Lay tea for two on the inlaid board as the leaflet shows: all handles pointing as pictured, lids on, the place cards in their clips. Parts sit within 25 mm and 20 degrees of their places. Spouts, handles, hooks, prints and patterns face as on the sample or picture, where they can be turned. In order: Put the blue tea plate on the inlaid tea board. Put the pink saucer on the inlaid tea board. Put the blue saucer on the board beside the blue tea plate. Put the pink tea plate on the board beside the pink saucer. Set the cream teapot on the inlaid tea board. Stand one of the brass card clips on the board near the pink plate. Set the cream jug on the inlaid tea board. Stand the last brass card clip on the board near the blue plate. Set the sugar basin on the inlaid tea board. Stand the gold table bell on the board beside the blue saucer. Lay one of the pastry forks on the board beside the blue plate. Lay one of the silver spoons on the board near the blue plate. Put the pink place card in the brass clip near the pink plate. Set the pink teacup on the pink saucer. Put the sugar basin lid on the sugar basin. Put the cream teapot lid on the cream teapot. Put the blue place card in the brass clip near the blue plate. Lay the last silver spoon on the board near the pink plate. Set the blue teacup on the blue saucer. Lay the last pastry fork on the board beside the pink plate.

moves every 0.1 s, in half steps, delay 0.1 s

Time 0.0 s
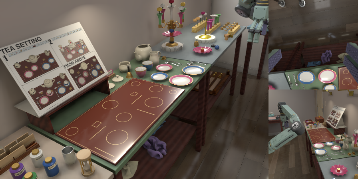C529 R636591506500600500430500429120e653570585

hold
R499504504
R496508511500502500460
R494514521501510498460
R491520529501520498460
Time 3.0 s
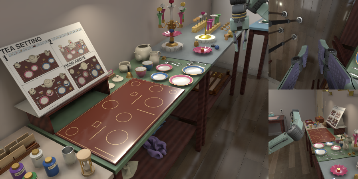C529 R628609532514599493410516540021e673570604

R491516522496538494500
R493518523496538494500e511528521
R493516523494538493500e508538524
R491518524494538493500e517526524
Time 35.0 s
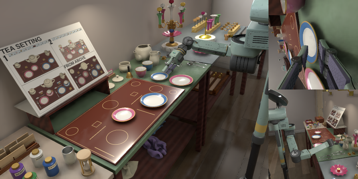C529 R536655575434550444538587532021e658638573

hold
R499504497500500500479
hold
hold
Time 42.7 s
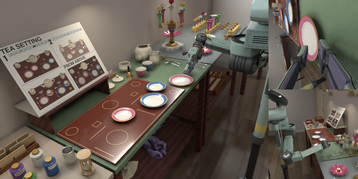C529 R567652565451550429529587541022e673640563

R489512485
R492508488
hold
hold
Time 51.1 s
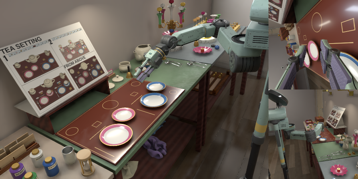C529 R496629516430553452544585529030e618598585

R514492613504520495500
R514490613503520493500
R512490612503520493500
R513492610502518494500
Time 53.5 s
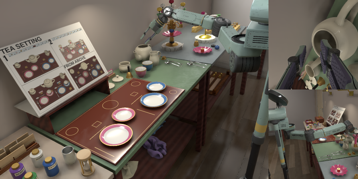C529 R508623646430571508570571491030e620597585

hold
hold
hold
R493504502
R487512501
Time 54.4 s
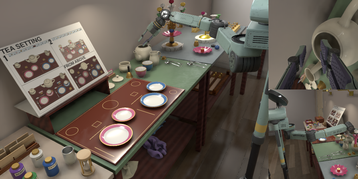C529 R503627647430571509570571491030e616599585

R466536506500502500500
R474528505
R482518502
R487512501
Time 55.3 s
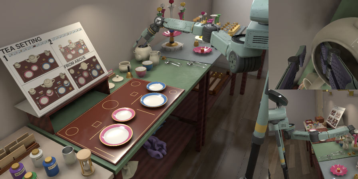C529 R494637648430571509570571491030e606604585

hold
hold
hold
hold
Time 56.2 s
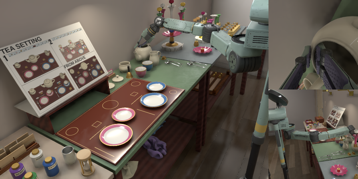C529 R494637648430570509570571490009e606604585

R501474498
R500446496
R500426489
R498408471
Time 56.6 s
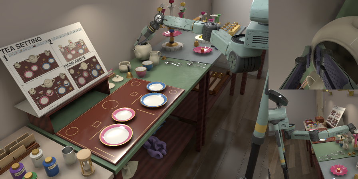C529 R494630648430570509570571491009e606602585

R497406452
R495412429500502500500
R492430415
R489448401
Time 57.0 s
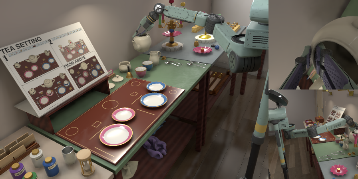C529 R493612636430570511570571490009e610591583

R491464396499500497500
R493476392
R490482387498500499500e525474490
R490490389498500499500e516494498
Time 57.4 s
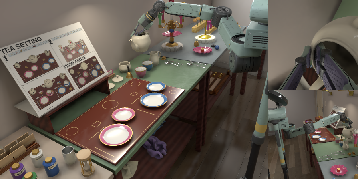C529 R490606614430571511570571490009e617580581

R490496389e507508503
R490500387498502499500e502502501
R489502391e493504502
R488504388e483500500
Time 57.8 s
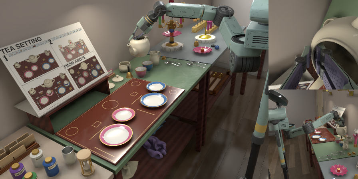C529 R488605590430570512569571488009e620580580

R485504389e471506502
R484504387498500499500e463504501
R481504388e452514503
R479504393501502498500e446502496
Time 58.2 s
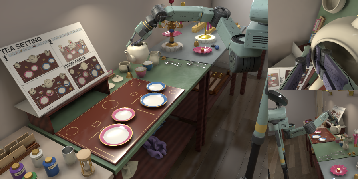C529 R485607567430570512569571488009e615581581

R476504392499502497500e435500492
R471502392e425502488
R467504393e418502483
R459506396e407512479
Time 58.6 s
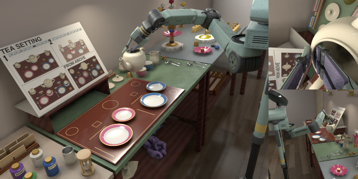C529 R479608544430571513569571487009e602581579

R456504399498500499500e405508469
R446504406498502499500e403500458
R437502409e396516453
R428506414e396520447
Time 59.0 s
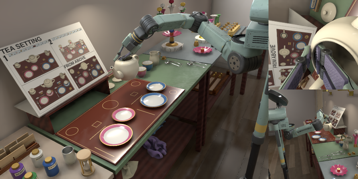C529 R468610523431571514569571486009e582583573

R425512423
R425522428498502499500
R432536433
R446552447
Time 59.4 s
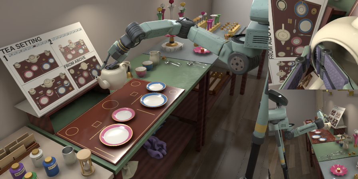C529 R452614506431571514569570485009e561585560

R464558467500500500500
R482548485
R495532496
R503514503
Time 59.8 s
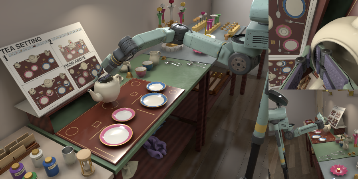C529 R444625500431570515569571485009e552591553

hold
hold
hold
R503504499
R503514499
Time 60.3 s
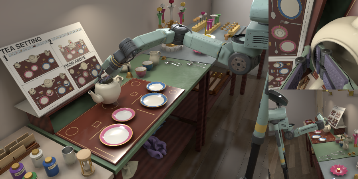C529 R445627500431571514569571485009e552592554

R503524499
R502526501
R503522499
R503516499
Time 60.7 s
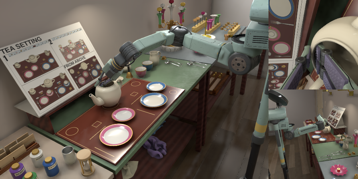C529 R445632500431571514569571485009e552594554

R502508501
R500504500500500500519
hold
hold
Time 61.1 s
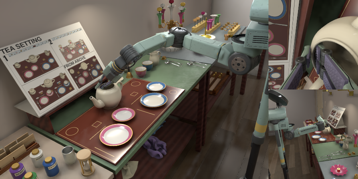C529 R445634500430570514569571485010e552596555

hold
hold
R502500501
hold
hold
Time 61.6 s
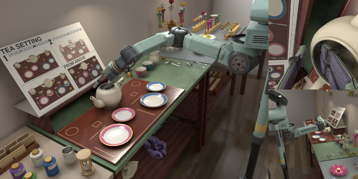C529 R445634500430570514569571485028e552596555

hold
R507492498
R517482496
R531468493
R540458490
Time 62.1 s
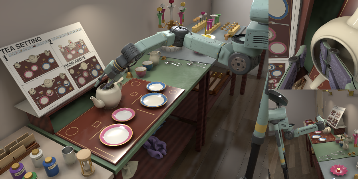C529 R448632499431570514569571485028e553595555

R542448493
R538446496
R527458508
R520468525500500500505e526478516
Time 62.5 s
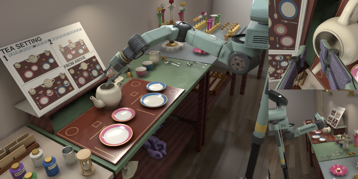C529 R456621498430570514569571485028e556589557

R525478552
R537482577
R545486593
R547488600
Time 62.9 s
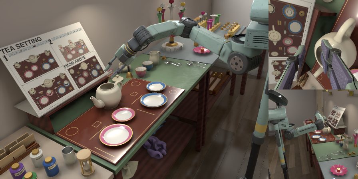C529 R463617510430570514569571485033e565587564

R548488602
R548492602
R548492602501502496500
R548492602500502494500
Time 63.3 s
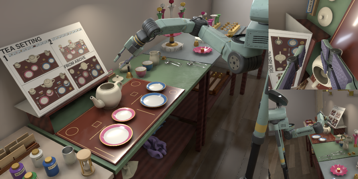C529 R473614532430570514569571485033e583590576

R548492602500504489500
R549492605498506484500
R550494603499506480500
R550494603500506478500
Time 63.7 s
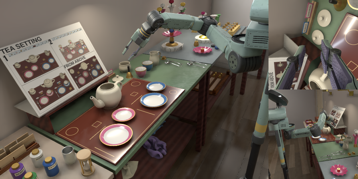C529 R483613554437576516574565482033e598592582

R550494603498506478500
R552492604497508480500
R552492604497508480500
R550494603500508478500
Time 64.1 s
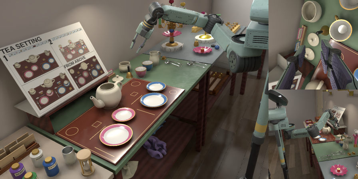C529 R494611576450585517582553478033e607590583

R550496603498508478500
R549496601497508480500
R550498603497508480500
R550502603497508480500
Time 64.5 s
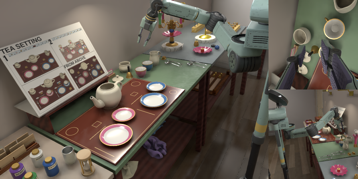C529 R505610598465592517588539472033e611588583

R549510601497508480500
R550516603499508480500
R549524601499508480500
R548532598497508480500
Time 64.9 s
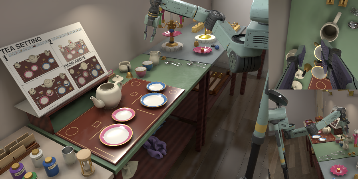C529 R516612619479597516591525466033e609586582

R545546593497508480500
R541558587497508480500
R538574575497510480500
R531586564497510480500
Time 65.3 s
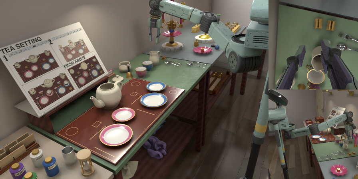C529 R526622639495599513591510461033e601587581

R521590547498506484500
R512584530500504489500
R507564516
R502538507
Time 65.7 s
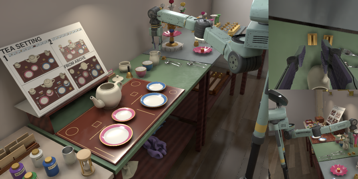C529 R530640647505599510590500456033e593595581

R501518503
hold
hold
hold
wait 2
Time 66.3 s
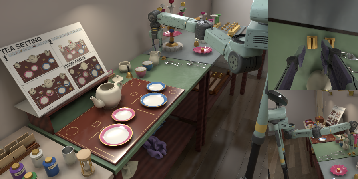C529 R531644648505599511590500456033e594597582

R498500499
hold
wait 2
R500508500
R499518502
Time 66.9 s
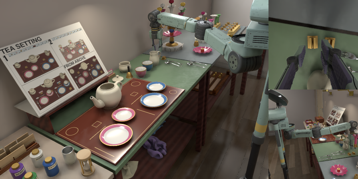C529 R530644648505599511590500456033e594597582

R499530504498498499500
R499538504498496499500
R500540504500496500500
R502534505
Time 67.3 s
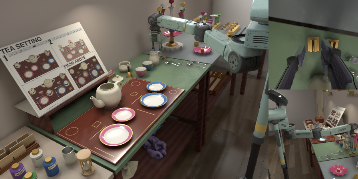C529 R530650648505599510591499458033e593600582

R501526503
R500518500
hold
hold
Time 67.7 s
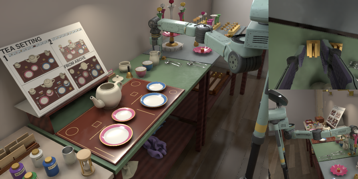C529 R530655649505599511591500458033e595603583

R500500500
R500500500500500500475
hold
hold
hold
